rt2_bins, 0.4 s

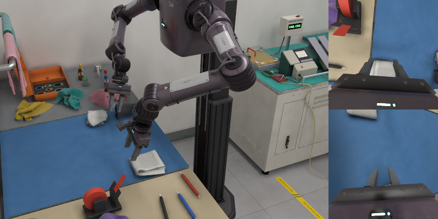R 366 -87 901, 32 34 -88, 94 0 34, 30. L 416 267 916, 26 -25 -93, 0 -97 26, 58. Base. Camera 754 1335 1744, -35 -79 -50, -91 41 -1

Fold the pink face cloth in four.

0 147 136 138 129 94 130 173 144 122 135 169 96 106 120 128 128 128
